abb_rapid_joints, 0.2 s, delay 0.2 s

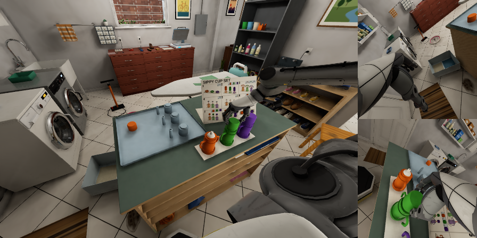R joints 59 118 -74 118 141 -48 -64, 415 -507 166, 0 0 -100, 54 84 0, 49, tips 13 18 134, 26 84 135, 6 82 135, -11 46 60. L joints -14 72 41 134 77 -89 28, 425 524 251, 0 0 -100, -100 0 0, 104, tips 9 10 133, 25 -112 135, 6 -113 135, -11 -113 131. Torso joints 730. Base. Head -27 40. Camera 128 -39 578, 68 -35 -64, -45 -89 0
T_ROB_R: MoveAbsJ [59.2,118.1,-73.8,117.6,141.1,-48.0,-63.9], vmax, fine, tool0;
T_ROB_R: g_MoveTo 48.7;
T_ROB_R: Set_thumb [13.3,18.2,133.8];
T_ROB_R: Set_index [26.0,83.6,135.4];
T_ROB_R: Set_middle [6.0,82.5,135.3];
T_ROB_R: Set_ring [-10.7,46.2,60.1];
T_ROB_L: MoveAbsJ [-13.8,72.3,41.5,133.9,77.3,-89.3,28.1], vmax, fine, tool0;
T_ROB_L: g_MoveTo 103.7;
T_ROB_L: Set_thumb [8.8,9.9,133.1];
T_ROB_L: Set_index [24.9,-112.5,134.8];
T_ROB_L: Set_middle [6.5,-112.6,135.3];
T_ROB_L: Set_ring [-11.4,-113.3,131.3];
Set_torso [730.0];
Set_base [0.0,0.0,0.0];
Set_head [-27.0,40.1];

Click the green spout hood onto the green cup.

T_ROB_R: MoveAbsJ [58.7,117.6,-74.3,117.5,140.9,-47.2,-64.4], vmax, fine, tool0;
T_ROB_R: g_MoveTo 34.2;
T_ROB_R: Set_thumb [17.3,62.2,118.8];
T_ROB_R: Set_index [23.7,58.8,129.4];
T_ROB_R: Set_middle [5.6,59.9,128.0];
T_ROB_R: Set_ring [-10.6,46.0,60.3];
